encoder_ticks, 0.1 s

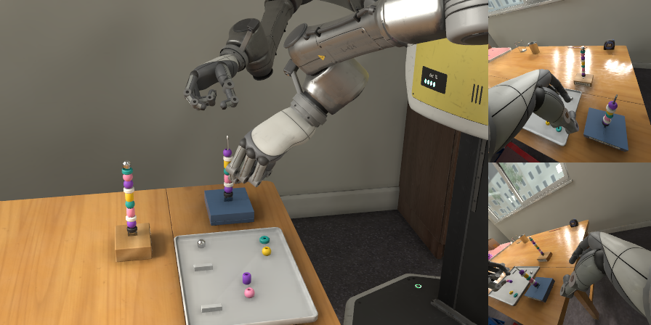R joints -32 89 -1 136 -9 -13 151, 471 -321 140, 33 78 -53, 92 -39 0, 15, tips 16 29 122, 18 73 123, 7 47 80, -11 44 71. L joints 105 37 -97 113 -128 63 -43, 561 -61 111, 11 -42 -90, -97 -23 -1, 11, tips 17 -31 122, 18 -70 124, 7 -47 80, -11 -43 71. Torso joints 530. Base. Camera 1131 807 617, -50 -76 -42, -84 55 0
1685,3061,2037,3590,1949,1895,3771,15,16,29,122,18,73,123,7,47,80,-11,44,71,3246,2466,945,3336,596,2768,1555,11,17,-31,122,18,-70,124,7,-47,80,-11,-43,71,530,0,0,2048

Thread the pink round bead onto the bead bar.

1679,3064,2045,3591,1951,1895,3773,15,16,28,122,18,73,123,7,47,80,-11,43,71,3210,2525,920,3362,530,2762,1618,11,16,-31,122,18,-70,124,7,-47,80,-11,-43,71,528,0,0,2048
